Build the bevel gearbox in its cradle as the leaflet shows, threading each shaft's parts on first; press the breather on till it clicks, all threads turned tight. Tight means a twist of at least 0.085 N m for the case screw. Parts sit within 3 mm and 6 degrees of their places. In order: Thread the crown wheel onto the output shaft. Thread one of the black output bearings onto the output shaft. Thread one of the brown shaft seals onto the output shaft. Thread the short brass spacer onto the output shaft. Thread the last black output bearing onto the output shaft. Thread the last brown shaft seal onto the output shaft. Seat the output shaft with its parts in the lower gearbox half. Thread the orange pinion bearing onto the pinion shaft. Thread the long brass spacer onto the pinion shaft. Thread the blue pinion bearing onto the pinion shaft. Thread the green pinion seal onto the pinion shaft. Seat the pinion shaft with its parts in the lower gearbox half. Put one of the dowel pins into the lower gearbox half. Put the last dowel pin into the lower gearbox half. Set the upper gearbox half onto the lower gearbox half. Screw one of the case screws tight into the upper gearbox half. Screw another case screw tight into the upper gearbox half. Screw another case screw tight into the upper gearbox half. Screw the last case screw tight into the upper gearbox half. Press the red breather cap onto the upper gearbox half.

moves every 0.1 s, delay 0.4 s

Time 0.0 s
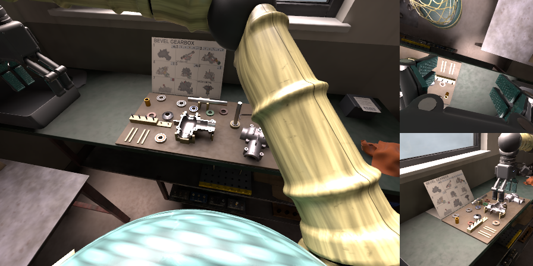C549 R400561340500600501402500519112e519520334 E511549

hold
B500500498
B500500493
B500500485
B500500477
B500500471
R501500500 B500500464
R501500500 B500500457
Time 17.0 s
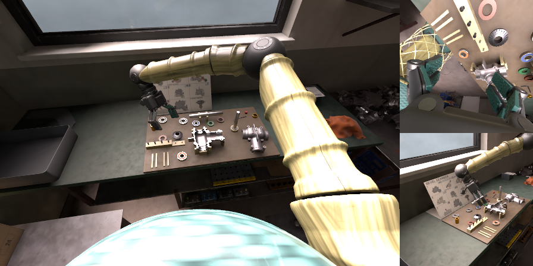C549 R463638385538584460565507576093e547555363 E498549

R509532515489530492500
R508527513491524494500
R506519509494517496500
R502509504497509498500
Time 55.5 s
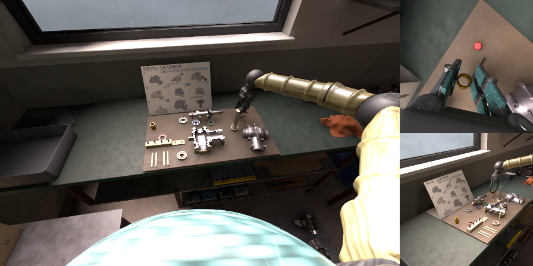C549 R564665444486598514545519413032e637581336 E498549

R484502498489509513500
R491500498495504508500
R497500498499501503500
hold
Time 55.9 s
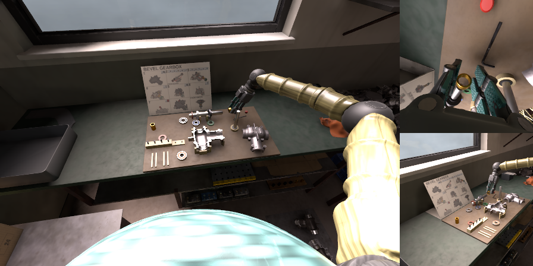C549 R553665443455589495521505402032e632590339 E498549

R500500500
R499500500500500499500
R493502498501498493500
R489503496502496488500
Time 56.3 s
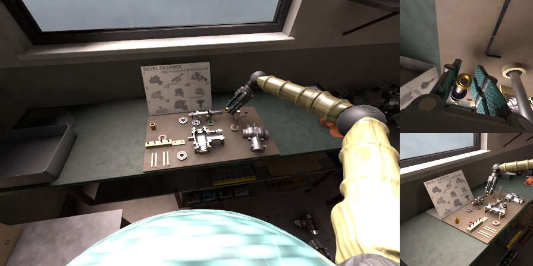C549 R550666442446584492515500401032e630595340 E498549

R489501497501496491500
R492501497
R496502498
R497502499
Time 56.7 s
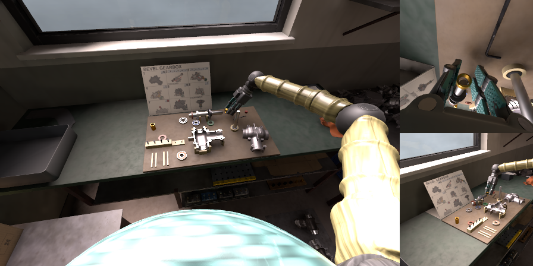C549 R548667442452587492517500401032e629593340 E498549

R495502499500501502500
R494502498500502505500
R495502498499503507500
R496502498499503508500
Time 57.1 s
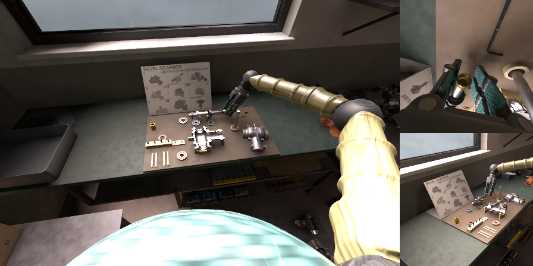C549 R545668441457590491519500402032e626591343 E498549

R494501499499502506500
R493500498499501504500
R494499499
hold
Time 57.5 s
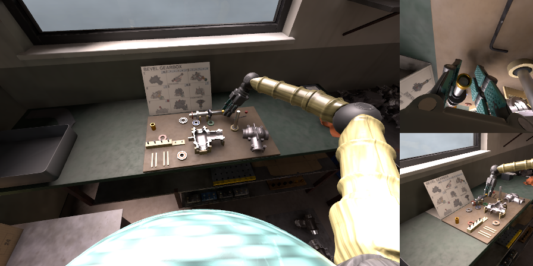C549 R543668440449586492516500401032e628594342 E498549

hold
hold
R493499498
R484499497
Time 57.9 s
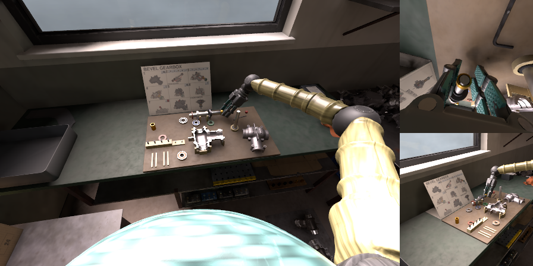C549 R541668440445583492515500401032e628596341 E498549

R476499496
R472499495
R476499496
R483499497
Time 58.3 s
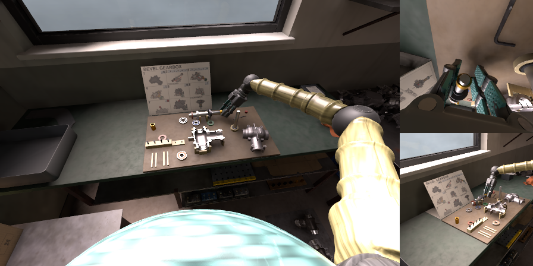C549 R539668440445583492514500401032e628596341 E498549

R491499498
R495499499500500500511
R497499499
hold
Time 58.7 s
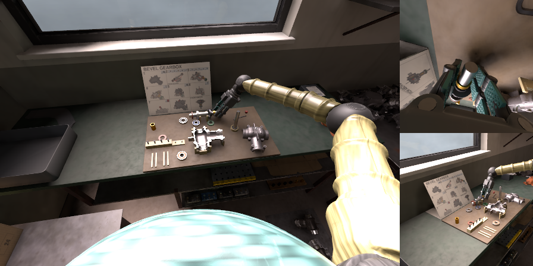C549 R529668438445583492515500401032e624595344 E498549

hold
hold
hold
hold
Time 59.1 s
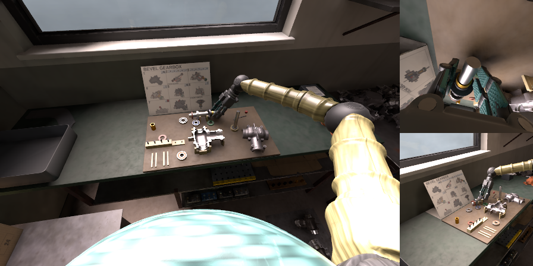C549 R527668438445583492514500401043e623595344 E498549

R504492500
R506485501501500499500
R501478500503499493500e501484502
R490476498504497486505
R473477497507495477500
R461480495510494470511
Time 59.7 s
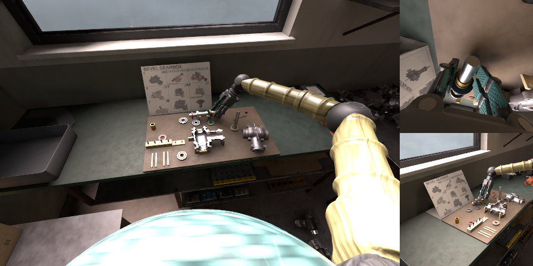C549 R528666438445583492514500401043e624595344 E498549

R456483493511494467500
R456487493511494466506
R457492494511494467500e425470524
R458497494510494468506e422485520
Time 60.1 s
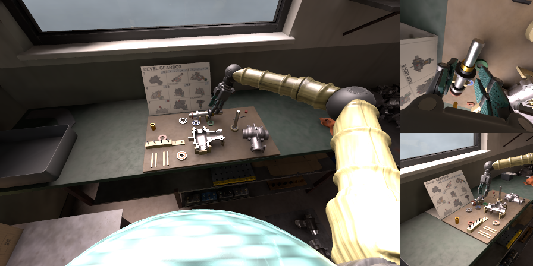C549 R521657437469595498520504402051e619583348 E498549

R459505494510494469500e420497516
R459509494510494470500e417500511
R461514493510495470500e416509506
R463517493511495470500e417515500
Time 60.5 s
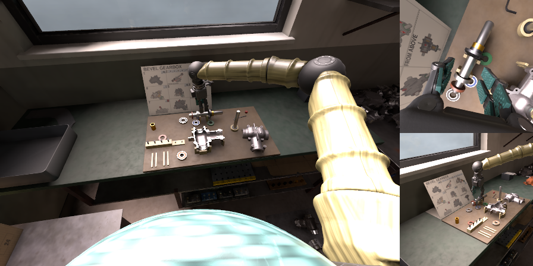C549 R503652434516598513531507405063e592565359 E498549

R467520493510494472500e421521496
R473517494508495477503e434520493
R480513495506497483500e450516493
R490507497504498491500
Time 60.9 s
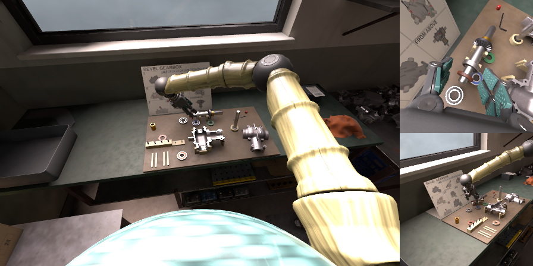C549 R486657432555578529541504409065e557566365 E498549

R497502499
hold
hold
hold
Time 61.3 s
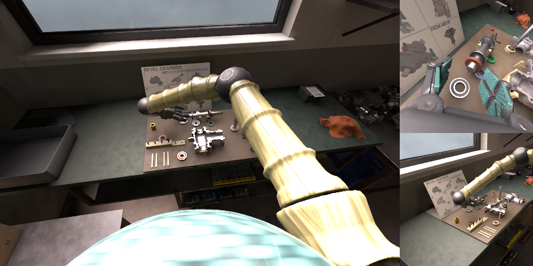C549 R476664430574555539547500412068e529574362 E498549

R500500500
hold
hold
hold
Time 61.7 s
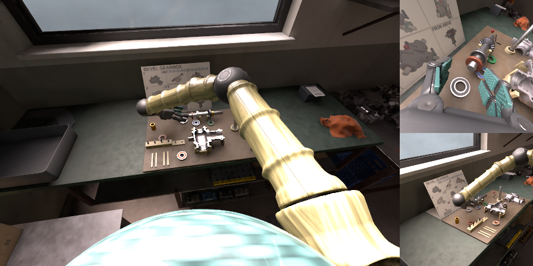C549 R475664430574554540548500412068e527574362 E498549

R500505500
R500511500
R500516500
R499518501
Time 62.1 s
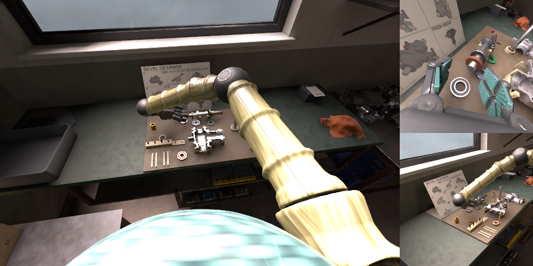C549 R475664430574554540548500412068e527574362 E498549

R499515500
R500508500
R500503499500500501500
hold
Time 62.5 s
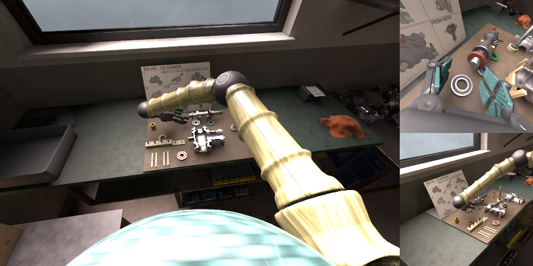C549 R475669430574554540547500412068e526577361 E498549

hold
R500500500500500500471
R500500500
hold
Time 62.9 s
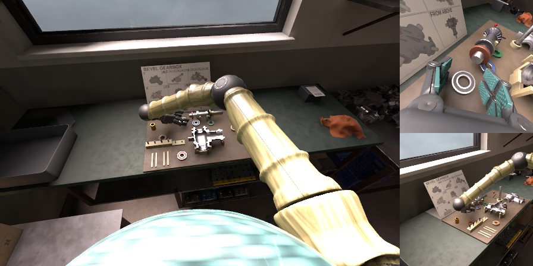C549 R475673430574555540547500412068e525581361 E498549

hold
hold
hold
R500493500
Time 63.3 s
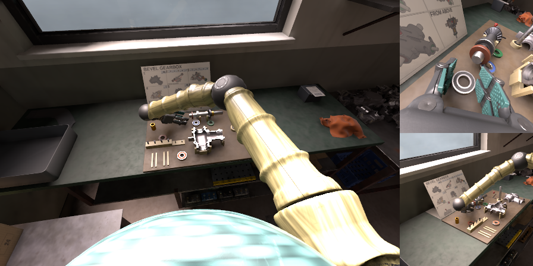C549 R475673430574555540547500412051e525580361 E498549

R500483500499500501500
R502467501497502507500
R506454501495503514500
R514449503493504521500
R523451505492505524500
R536462507492505524500e570464500
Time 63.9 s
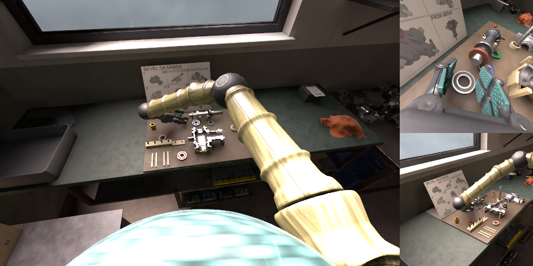C549 R475669430573555540548500412051e527578361 E498549

R545476508492505523500e575473495
R551487509492505523500
R555496510492505523500
R559502510492505523500
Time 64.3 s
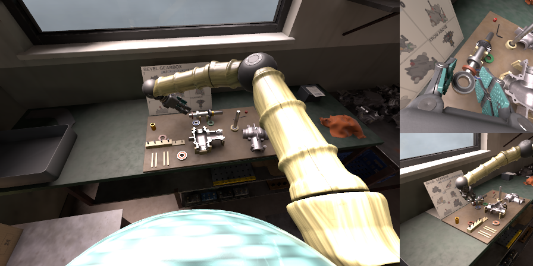C549 R483647432553580529541506409051e557559364 E498549

R559504510492504523500
R558504509492504524500
R558505509492505524500
R558510509491505524500
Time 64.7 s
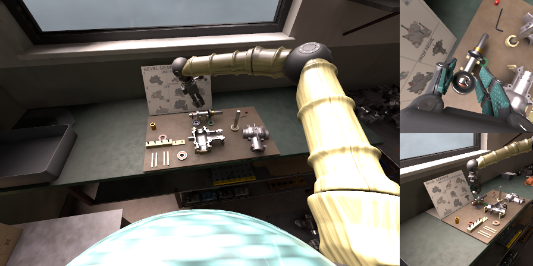C549 R502642435528594518534508406051e583557361 E498549

R555517509492504525500
R545530507492505524500e537546477
R534541505492505523500
R521542503494504520500
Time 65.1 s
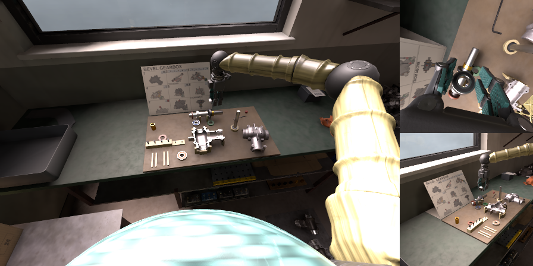C549 R527644439494600505525507403051e613567351 E498549

R509534501496503515500
R503520499498502508500
hold
hold
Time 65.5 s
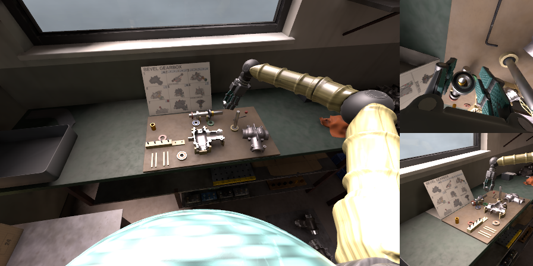C549 R547657442459591494517501402051e629585342 E498549

hold
R492502498501497493500
R486504496502495487500
R487503497501497490500
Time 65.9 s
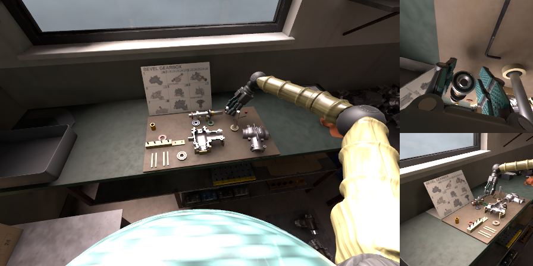C549 R550666442446584492515500401051e630595340 E498549

R493501497500499496500
R497501498
R496501499500500501500
R495502498500501503500
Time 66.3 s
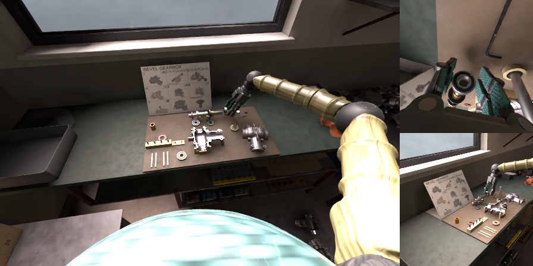C549 R546668441456590492519500402051e627591343 E498549

R495501498500502505500
R495502498499502507500
R496503498498502508500
R495501499499502506500
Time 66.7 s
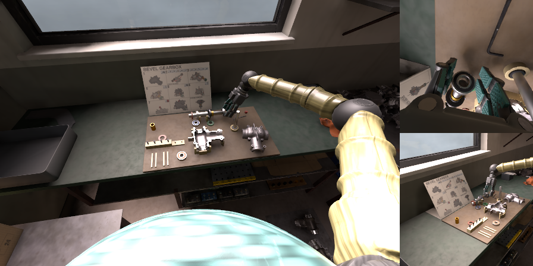C549 R545669441458590491519499402051e626591343 E498549

R494499499500502503500
R495499498500501501500
hold
hold
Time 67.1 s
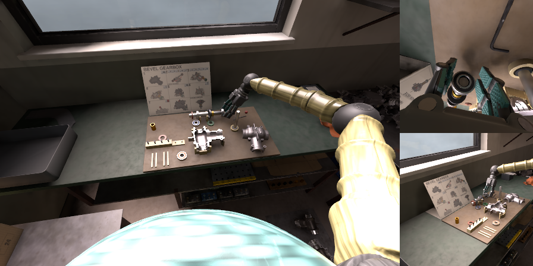C549 R543669440449585491516500401051e628595341 E498549

hold
R494499499
R487499498
R479499497
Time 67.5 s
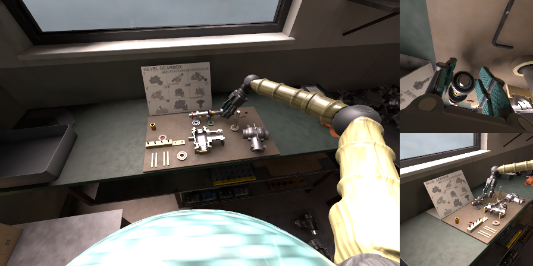C549 R541669440446584492514500401051e628596341 E498549

R477500496
R481500497
R488499498
R493499498e498504501
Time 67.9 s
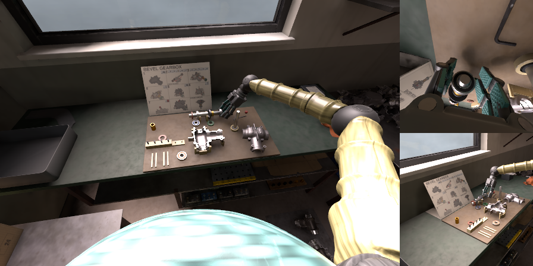C549 R539669439446584492515500401051e627596342 E498549

R496500499500500500510
hold
R497500499
hold
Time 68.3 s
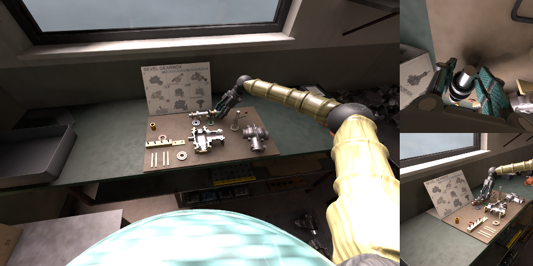C549 R531669438446584492514500401051e624595344 E498549

hold
R501499500
hold
hold
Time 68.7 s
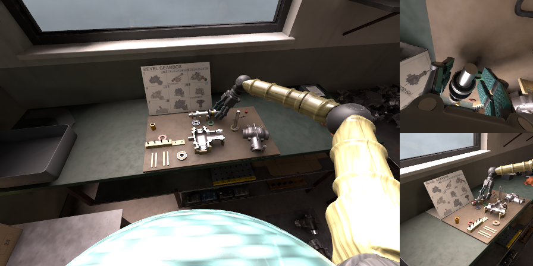C549 R530669438446584492514500401061e624596344 E498549

hold
R503494500
R506486501500499500500
R507477502502495500500
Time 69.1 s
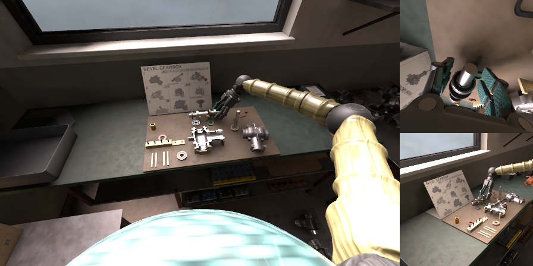C549 R530669438446584492514500401061e624596344 E498549

R504473502505489500500
R497473502508480501500
R488477501510473501500
R481481499511470502500
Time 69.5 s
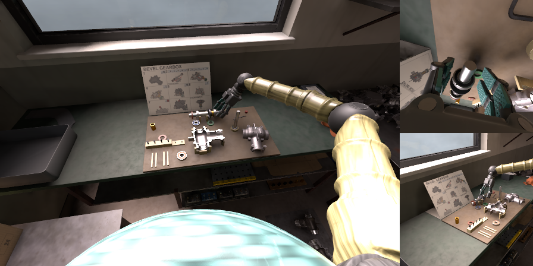C549 R532665438446584492516500401061e625595343 E498549

R477485496511470502500
R473489494511470503500
R471493493510470504500
R470497491510470505500e477506511
